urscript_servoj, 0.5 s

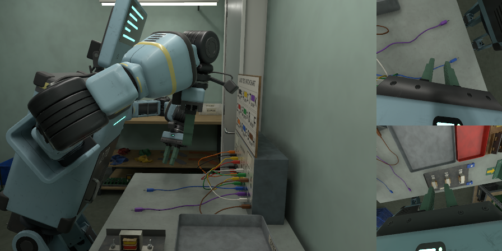R joints 149 61 -96 104 -60 115 -131, 395 -343 350, -12 1 -99, -1 -100 0, 25. L joints 108 54 -87 131 110 -70 -50, 316 125 136, -26 -43 -86, -84 54 -1, 25. Torso joints 442. Base. Camera 399 -987 508, 0 98 -19, 100 0 0
servoj([2.5981, 1.0696, -1.6697, 1.8112, -1.0536, 2.0113, -2.2870]) # right
rq_move(198) # right
servoj([1.8852, 0.9505, -1.5229, 2.2861, 1.9154, -1.2257, -0.8729]) # left
rq_move(198) # left
set_torso([0.442])
set_base([0.000, 0.000, 0.0000])

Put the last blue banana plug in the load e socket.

servoj([2.5997, 1.0687, -1.6689, 1.8113, -1.0527, 2.0124, -2.2856]) # right
servoj([1.7711, 0.7729, -1.6324, 2.2743, 1.8588, -1.4458, -1.4864]) # left
